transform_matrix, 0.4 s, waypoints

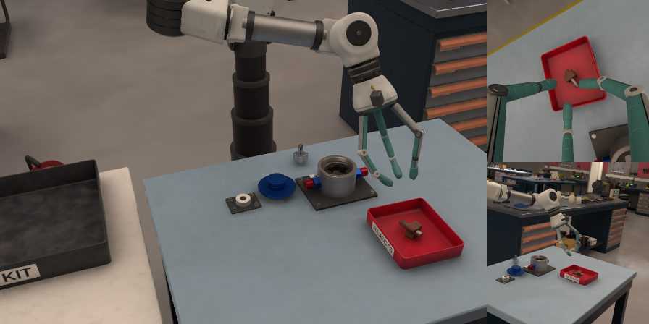R 747 22 128, 49 15 -86, -69 -53 -49, 38, tips 0 -25 200, 22 13 199, -22 12 199. Camera 1407 -541 730, -78 28 -56, 36 93 -4
matrix: 0.525 -0.694 0.493 0.747 -0.837 -0.527 0.149 0.022 0.157 -0.491 -0.857 0.128; gripper: 0.038; thumb: 0.000 -0.025 0.200; index: 0.022 0.013 0.199; middle: -0.022 0.012 0.199

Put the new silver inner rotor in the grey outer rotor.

matrix: 0.460 -0.840 0.287 0.570 -0.886 -0.455 0.090 -0.021 0.055 -0.295 -0.954 0.127; thumb: 0.000 -0.025 0.199; index: 0.021 0.013 0.199
